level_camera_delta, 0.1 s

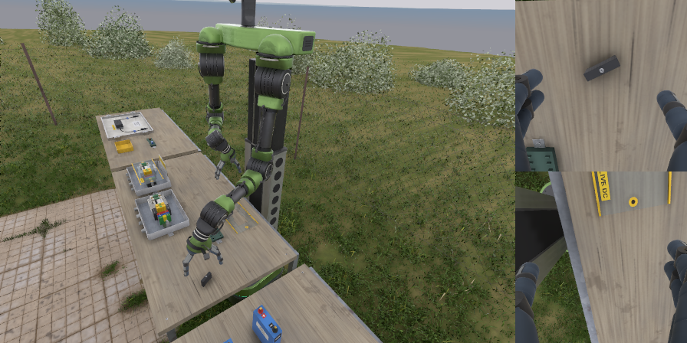R -134 783 1202, 2 100 -9, -86 -3 -51, 126, tips 0 -75 146, 12 74 147, -12 74 147. L -174 833 614, 8 99 -8, -89 4 -45, 118, tips 0 68 145, 12 -66 147, -12 -67 146. Base. Camera 1800, 2 54 84, 100 -4 0

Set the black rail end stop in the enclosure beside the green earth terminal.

R500500500t500500500i500500500m500500500 L509506484498464499501t500500500i500500500m500501501 B500500500
